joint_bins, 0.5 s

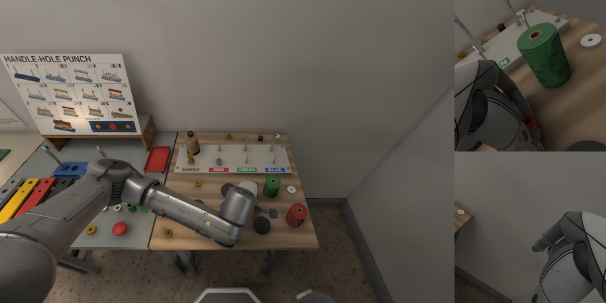R joints -5 86 47 126 91 -96 32, 435 -517 452, 0 0 -100, 100 0 0, 71, tips 9 -10 133, 17 108 136, 6 47 80, -11 44 72. L joints 55 22 -96 117 10 -84 109, 452 -95 7, -2 -13 -99, -98 18 0, 3, tips 17 -37 122, 19 -64 123, 7 -47 72, -11 -44 64. Torso joints 752. Base. Head 0 48. Camera 133 -3 649, 67 0 -74, 0 -100 0

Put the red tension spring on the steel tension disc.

128 128 128 128 128 128 128 176 128 128 128 128 128 128 128 128 128 128 128 128 138 138 135 139 140 127 125 0 128 128 128 128 128 128 128 128 127 128 128 127 129 128 128 128 128 128
